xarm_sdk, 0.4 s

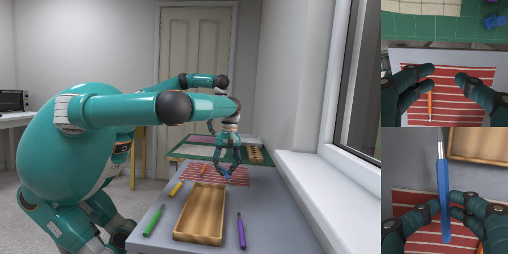R 557 -16 55, 0 -1 -100, -98 -19 0, 10, tips 0 -14 145, 12 13 147, -12 13 146. L 499 276 151, -1 0 -100, 100 0 -1, 25, tips 0 22 145, 12 -21 146, -12 -21 146. Base. Camera 581 -887 335, -18 97 -14, 98 19 5
right.set_servo_cartesian([557.3, -16.0, 54.6, 180.0, -0.4, -78.8])
right.set_gripper_position(66)
right.move_thumb(0.0, -13.9, 145.4)
right.move_index(11.5, 12.9, 146.6)
right.move_middle(-11.5, 13.0, 146.4)
left.set_servo_cartesian([499.1, 276.1, 150.6, -179.6, -0.1, 90.0])
left.set_gripper_position(171)
left.move_thumb(0.0, 21.9, 145.1)
left.move_index(11.5, -20.6, 146.5)
left.move_middle(-11.5, -20.5, 146.5)
base.move(0.0, 0.0, 0.0)

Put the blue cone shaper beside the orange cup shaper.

right.set_servo_cartesian([516.8, 74.1, 60.5, 180.0, -0.4, -86.6])
right.set_gripper_position(0)
right.move_thumb(0.0, -6.4, 142.5)
right.move_index(11.5, 7.8, 145.0)
right.move_middle(-11.5, 7.1, 144.4)
left.set_servo_cartesian([499.3, 276.7, 150.2, -179.6, -0.1, 90.0])
left.set_gripper_position(172)
left.move_thumb(0.0, 22.5, 145.8)
left.move_index(11.5, -20.7, 146.4)
left.move_middle(-11.5, -20.6, 146.4)
base.move(0.1, 0.0, 0.0)
